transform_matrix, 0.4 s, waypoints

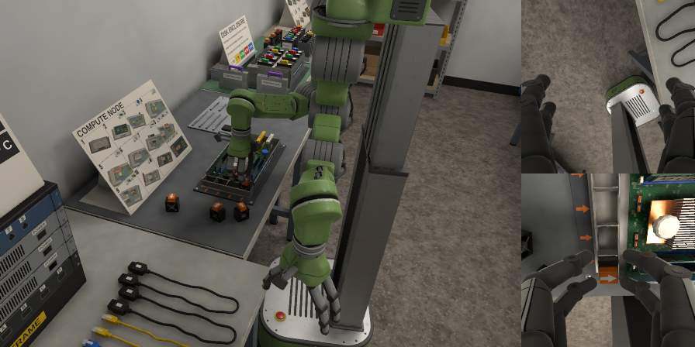R 323 58 77, 0 0 -100, -21 -98 0, 33, tips 18 -24 146, 18 24 147, -18 22 146, -18 -22 146. L 114 607 179, 0 0 -100, 81 -58 0, 126, tips 18 74 147, 18 -74 147, -18 -74 147, -18 74 147. Base. Camera 157 1145 863, 8 -81 -58, -99 -12 4
right matrix: 0.977 -0.212 -0.003 0.323 -0.212 -0.977 0.005 0.058 -0.004 -0.004 -1.000 0.077; gripper: 0.033; thumb: 0.018 -0.024 0.146; index: 0.018 0.024 0.147; middle: -0.018 0.022 0.146; ring: -0.018 -0.022 0.146
left matrix: 0.582 0.813 0.003 0.114 0.813 -0.582 -0.003 0.607 -0.001 0.004 -1.000 0.179; gripper: 0.126; thumb: 0.018 0.074 0.147; index: 0.018 -0.074 0.147; middle: -0.018 -0.074 0.147; ring: -0.018 0.074 0.147
base: 0.000 0.000 0.000

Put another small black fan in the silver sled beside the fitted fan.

right matrix: 0.977 -0.211 -0.004 0.323 -0.211 -0.977 0.003 0.058 -0.005 -0.002 -1.000 0.090; middle: -0.018 0.024 0.146; ring: -0.018 -0.024 0.147
left matrix: 0.582 0.813 0.002 0.114 0.813 -0.582 -0.003 0.607 -0.001 0.004 -1.000 0.179
